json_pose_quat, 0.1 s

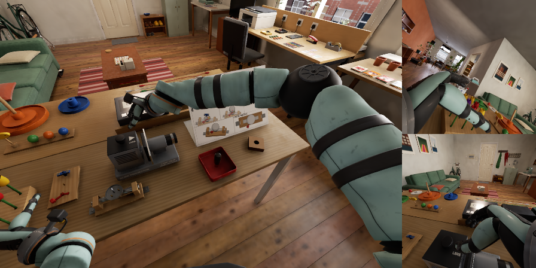R 567 171 244, -12 66 -74, 99 16 -2, 43, tips 12 11 105, 17 66 106, 3 67 105. L 329 410 209, 86 51 -9, 47 -83 -29, 81, tips 13 10 103, 18 -89 104, 3 -89 105. Base. Head -6 38. Camera 153 -8 592, 69 -8 -72, -10 -99 2
{"right": {"position": [0.567, 0.171, 0.244], "rotation": [0.278, -0.609, -0.708, -0.225], "gripper": 0.043, "thumb": [0.012, 0.011, 0.105], "index": [0.017, 0.066, 0.106], "middle": [0.003, 0.067, 0.105]}, "left": {"position": [0.329, 0.410, 0.209], "rotation": [0.274, -0.731, -0.089, -0.618], "gripper": 0.081, "thumb": [0.013, 0.010, 0.103], "index": [0.018, -0.089, 0.104], "middle": [0.003, -0.089, 0.105]}, "base": [0.000, 0.000, 0.000], "head": [-0.104, 0.663]}

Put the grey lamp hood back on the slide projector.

{"right": {"position": [0.570, 0.158, 0.253], "rotation": [0.279, -0.609, -0.709, -0.222], "index": [0.017, 0.066, 0.105], "middle": [0.003, 0.067, 0.106]}, "left": {"position": [0.329, 0.411, 0.209]}}
